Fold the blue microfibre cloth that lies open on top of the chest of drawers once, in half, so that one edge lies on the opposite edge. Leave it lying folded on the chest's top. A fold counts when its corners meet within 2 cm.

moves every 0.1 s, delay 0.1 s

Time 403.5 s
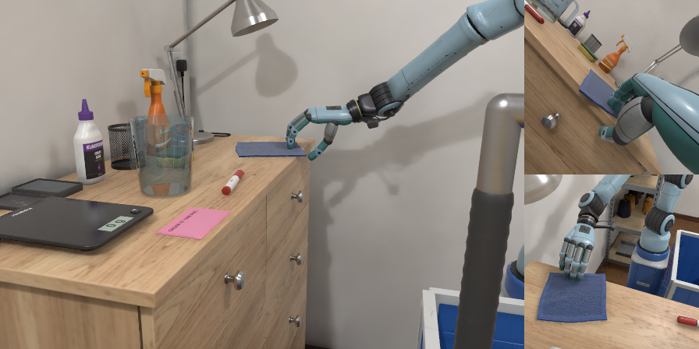C515 R528567570449584517414449496045t518524648i525589649m505586649r485585645l467588630e644474498

R507501502500500514500t499504500i500494500m500495500r500496500l500496500
R505499501t499505500i500495500m500495500r500496500l500496500
R503498501t500505500i500495500m500495500r500496500l500496500
R503497500t500505500i500495500m500496500r500496500l500496500
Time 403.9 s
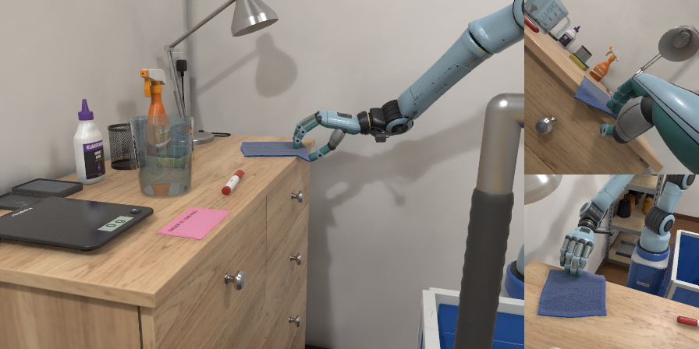C515 R531567571435574517425434496034t518529648i525583649m505580649r485580645l467583630e645478499

R503497500t500505500i500495500m500496500r500495500l500495500
R503497500t500505500i500494500m500496500r500495500l500495500
R502497500t500505500i500494500m500495500r500495500l500495500
R502497500t500505500i500494500m500495500r500496500l500496500
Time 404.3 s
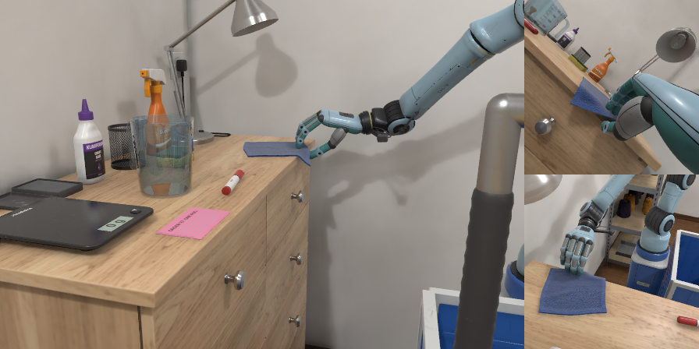C515 R531566571434573517425434496023t518536648i525577649m505575650r485575645l467577630e645478498

R502496500t500505500i500493500m500495500r500496500l500496500
R503495500t500505500i500493500m500496500r500496500l500496500
R503493500t501514496i500491497m500495498r500495500l500495500
R502492500t503529488i499483493m500490496r500493500l500493500
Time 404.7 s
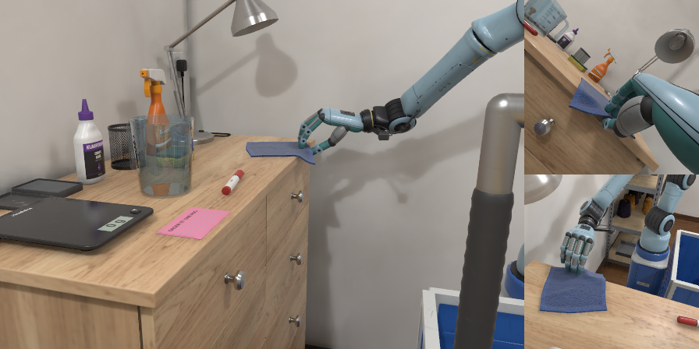C515 R532565571434573517425434496010t518542648i525570650m505569650r485569645l467572630e646477498

R502492500t505540479i499478490m500487494r500494500
R501494500t505535481
hold
Rt504533482r500499500l501499500
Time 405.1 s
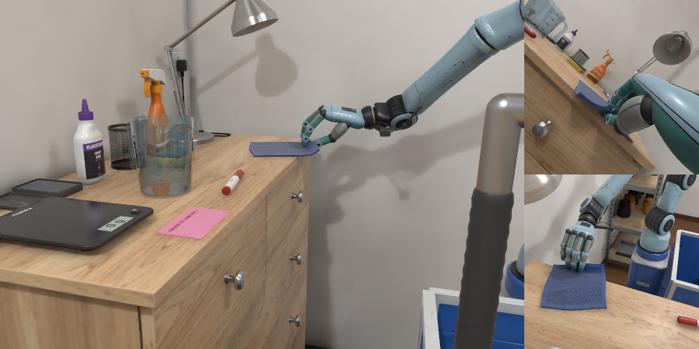C515 R533563571434573517425434496000t520552645i528566649m504563647r485562645l467565630e647476496

R500499500t503533482m501491496r500499500l500498500
Ri495478491r500498500
Rt503534482
Rm502491496l500499500
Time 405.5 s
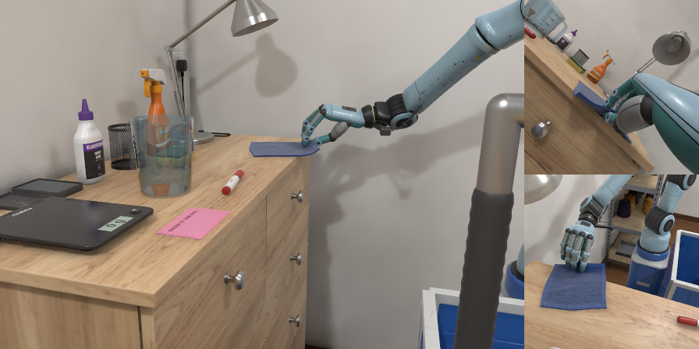C515 R533562571434573517425434496000t521554645i534565649m504561647r485560645l467563630e647476496

Rm502490496r500498500l501498500
Rt503532482
hold
R496493500500500496500
R491484499500500491500
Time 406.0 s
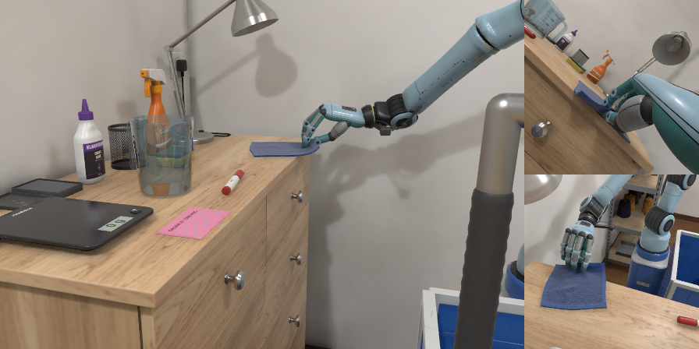C515 R533562571434573517425434496000t521555645i536564649m505562648r485558645l468561630e647476496

R485477499501500487500
R481476499501500485500
R477477499501500484500
R475479499501500483500
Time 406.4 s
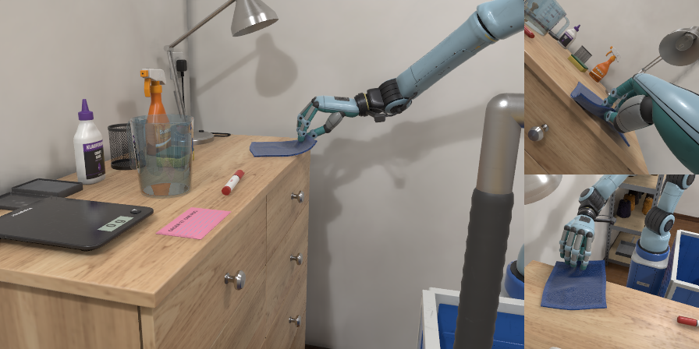C515 R529557571443580517418443496000t521556645i536564649m505562648r485558645l468561630e647472494

R472483499501501483500
R471487499501501484500
R469492499502501484500
R468495499501500484500
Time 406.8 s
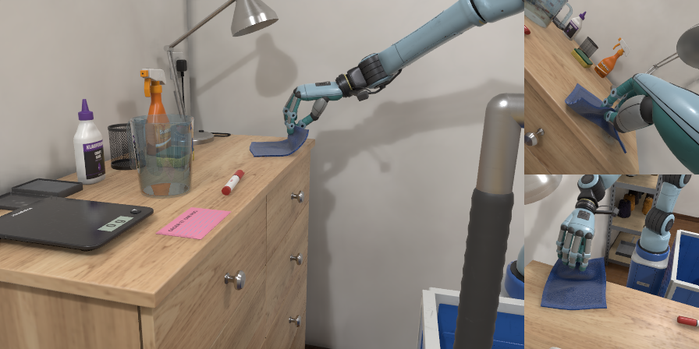C515 R521552570460590518408460496000t521556645i536564649m505562648r485558645l468561630e643467496

R467500498501500484500
R468504498501500484500
R469508498501500484500
R470510499501500484500
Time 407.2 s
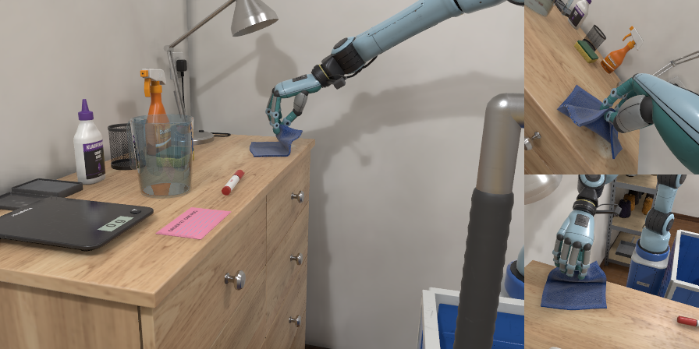C515 R512552570477595519403478495000t521556645i536564649m505562648r485558645l468561630e634465500

R472513499501500484500
R475515499501500484500
R478516499502501484500
R481517500502501484500
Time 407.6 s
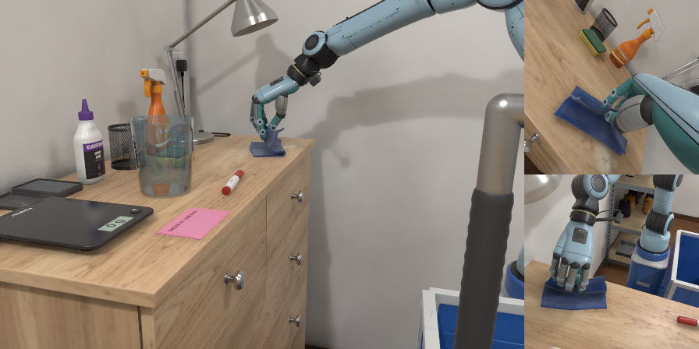C515 R503556569495598520400496495000t521556645i536564649m505562648r485558645l468561630e622467505

R487513500501500488500
R493508500501500493500
hold
R500501499500500499500
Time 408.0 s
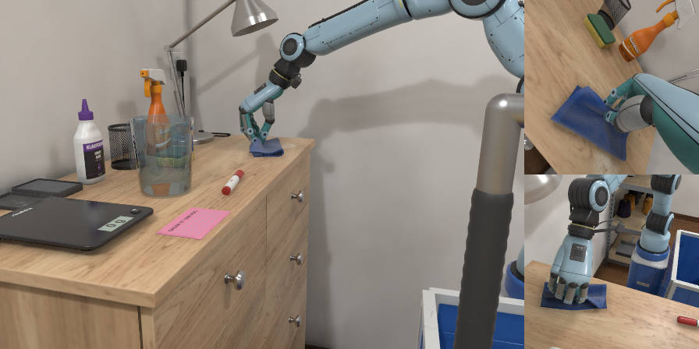C515 R499560569510597521401511496000t521556645i536564649m505562648r485558645l468561630e612470508

hold
hold
hold
R501502500500500504500t502530483i488480491
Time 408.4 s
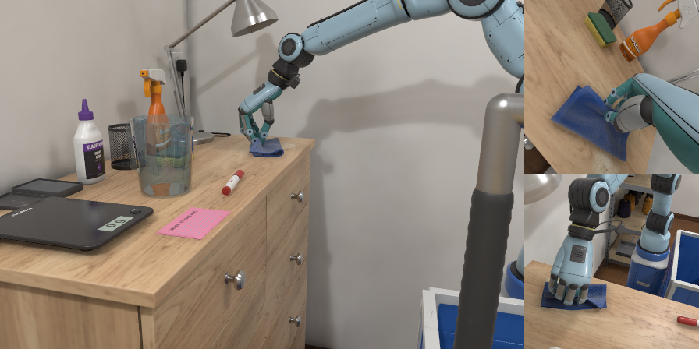C515 R498560569511597521401512496000t521556645i536564649m505562648r485558645l468561630e612471508

R502504500499500508500t500518492i489487495m500495497r500503500l499503500
R501504501499500508500t498497501i491497499m500504500r500509500l499509500
R499501501500500506500t498490503i494499500m500504501r500507500l500506500
R497500501t499483504i496500499m501508501r500508500l500508500
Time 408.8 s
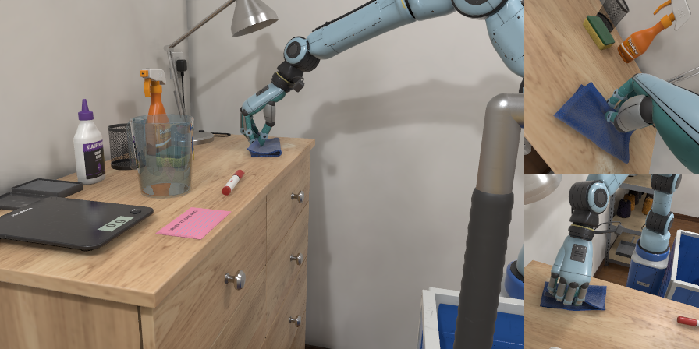C515 R498561569504598521400505495000t519556645i529570651m504563648r485564645l467566630e614470508

R497501500500500502500i496496498m501504501r500502500l500502500
R496500500t499489501i498502498m500506500r500504500l500505500
R496500500t500498500i499502500m500501500r500502500l500502500
R496500500t500497500i501505501m500503500r500505500l500505500
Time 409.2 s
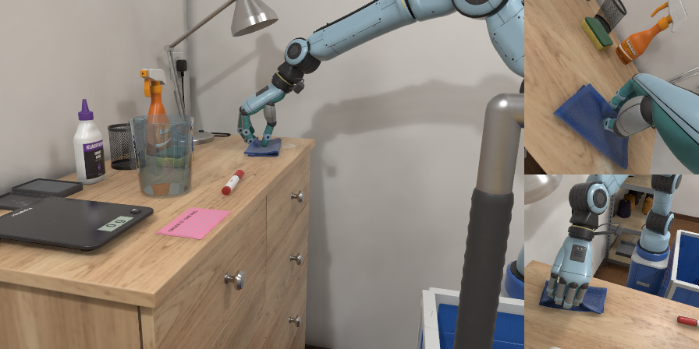C515 R497561569502598521400503495012t518539648i524568648m505570649r485569645l467572630e614470508

R496499499t501500500r500503500l500503500
R497494499500500501500t500496500i501506500m500505500r500506500l500505500
R498487499t500500499i500501500m500501500r500501500l500501500
R497478499t500497500i500504500m500503500r500503500l500503500
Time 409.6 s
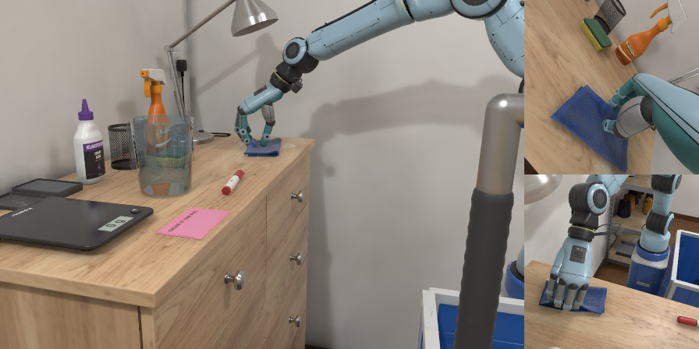C515 R496561569501598521400502495019t518537648i525574649m505574649r485575645l467577630e613470508

R495470498t500499500i500501500m500501500r500501500l500501500
R492464494t500495500i500505500m500505500r500505500l501505500
R492460490t500499500i500501500m500501500r500501500l501501500
R493462486t500496500i500504500m500504500r500504500l500504500
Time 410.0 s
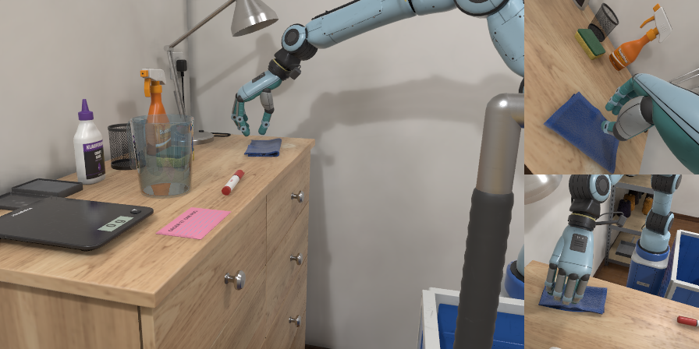C515 R494551568501598521400502495025t518535648i525577649m505577649r485578645l467580630e614469507

R496466485t500494500i500506500m500506500r500506500l500506500
R498478489t500491500i500509500m500509500r500509500l500509500
Rt500491500i500509500m500509500r500509500l500509500
R500496498
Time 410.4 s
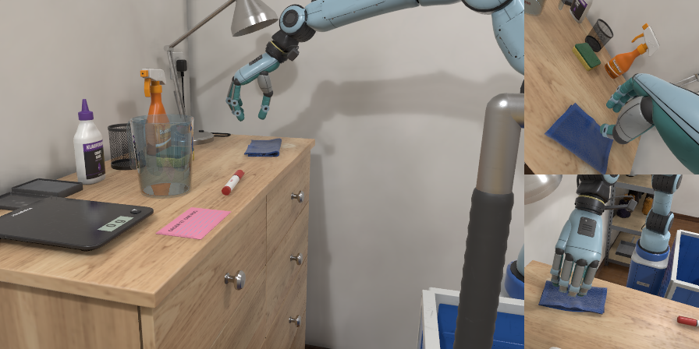C515 R493541564501598521400502495039t518527648i525584649m505585649r485585645l467588630e616467504

R500499499
hold
hold
hold
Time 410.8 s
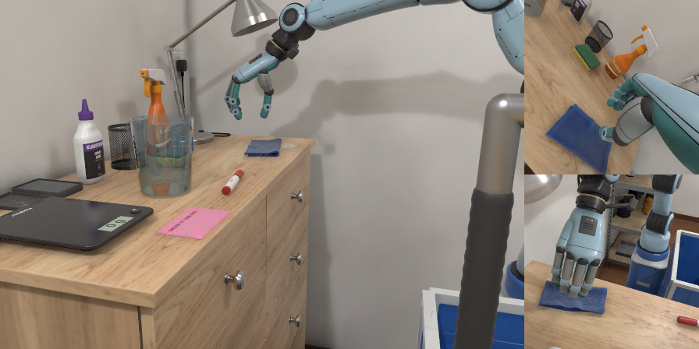C515 R493541564501598521400502495048t517523648i525589649m505589649r485589645l467592630e616467504

hold
hold
hold
hold
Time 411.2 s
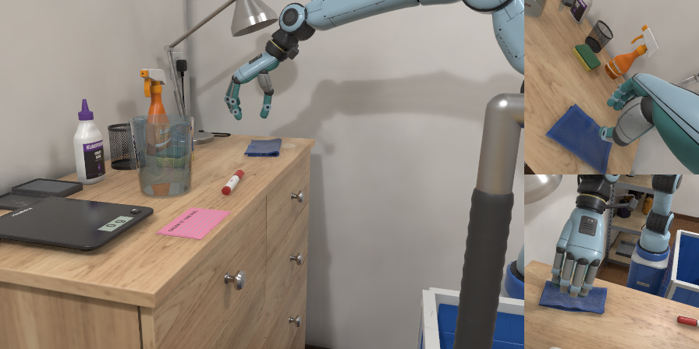C515 R493541564501598521400502495048t517523648i525589649m505589649r485589645l467592630e616467504

hold
hold
hold
hold
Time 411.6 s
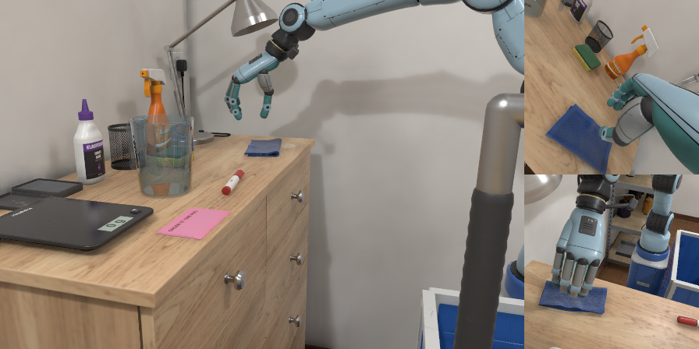C515 R493541564501598521400502495048t517523648i525589649m505589649r485589645l467592630e616467504

done
